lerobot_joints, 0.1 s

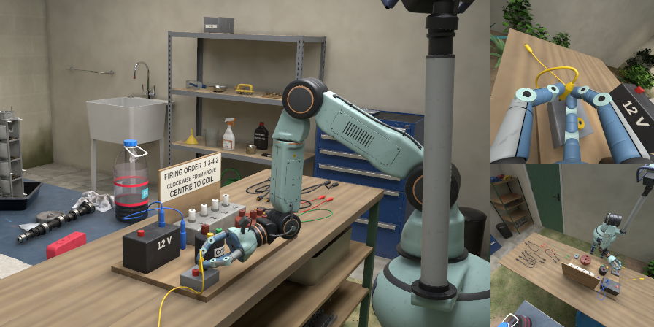R joints -7 50 124 125 75 -88, 472 261 931, 45 86 -25, 88 -47 -2, 6, tips 0 -21 146, 5 2 146, -6 2 146. Torso joints 311. Base. Camera -249 1279 1491, 50 -83 -24, -85 -52 3
{"j1.pos": -6.9, "j2.pos": 50.5, "j3.pos": 123.7, "j4.pos": 124.7, "j5.pos": 74.6, "j6.pos": -88.4, "grip.pos": 4, "thumb_x.pos": 0.0, "thumb_y.pos": -21.2, "thumb_z.pos": 145.9, "index_x.pos": 5.0, "index_y.pos": 2.4, "index_z.pos": 146.3, "middle_x.pos": -5.6, "middle_y.pos": 1.8, "middle_z.pos": 146.5, "t1.pos": 310.7, "forward.pos": 0.0, "left.pos": 0.0, "turn_left.pos": 0.0}

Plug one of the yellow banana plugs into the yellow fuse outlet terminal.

{"j1.pos": -6.9, "j2.pos": 50.6, "j3.pos": 123.6, "j4.pos": 124.7, "j5.pos": 74.6, "j6.pos": -88.5, "grip.pos": 13, "thumb_x.pos": 0.0, "thumb_y.pos": 1.3, "thumb_z.pos": 133.9, "index_x.pos": -23.5, "index_y.pos": -13.6, "index_z.pos": 121.3, "middle_x.pos": 23.9, "middle_y.pos": -13.7, "middle_z.pos": 120.5, "t1.pos": 310.7, "forward.pos": 0.0, "left.pos": 0.2, "turn_left.pos": 0.0}
